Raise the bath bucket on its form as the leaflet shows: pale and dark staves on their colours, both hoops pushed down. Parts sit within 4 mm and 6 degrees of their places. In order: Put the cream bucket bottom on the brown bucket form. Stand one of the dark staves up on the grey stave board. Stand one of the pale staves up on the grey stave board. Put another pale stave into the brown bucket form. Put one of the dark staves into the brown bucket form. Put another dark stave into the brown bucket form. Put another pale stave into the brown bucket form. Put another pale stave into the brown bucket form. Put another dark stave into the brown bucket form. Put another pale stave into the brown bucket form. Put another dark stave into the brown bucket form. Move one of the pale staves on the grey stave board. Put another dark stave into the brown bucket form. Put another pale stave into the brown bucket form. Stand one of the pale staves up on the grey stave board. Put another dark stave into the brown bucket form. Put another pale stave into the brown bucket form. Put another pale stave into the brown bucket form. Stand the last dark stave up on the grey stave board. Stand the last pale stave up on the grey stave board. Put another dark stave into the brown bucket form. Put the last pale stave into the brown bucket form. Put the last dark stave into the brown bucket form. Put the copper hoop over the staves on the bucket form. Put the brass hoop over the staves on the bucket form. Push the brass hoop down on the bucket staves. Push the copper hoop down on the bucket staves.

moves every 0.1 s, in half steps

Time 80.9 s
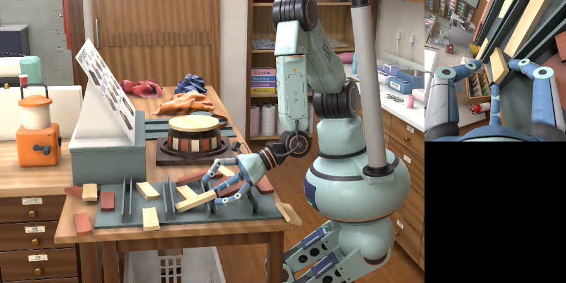C518 R500642598413545478543589511059t500464646i533519646m467520647e555531637

R502486502i504505501m498502501
R505482503i502503501m501499500
R502486502i497497500m503497499
R500492500i495495499m503497499
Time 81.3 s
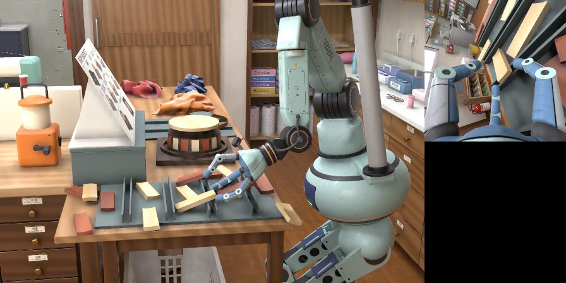C518 R501639598413545478544589511063t500464646i536523648m466521647e557528640

hold
hold
Rm501499500
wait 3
R500504500
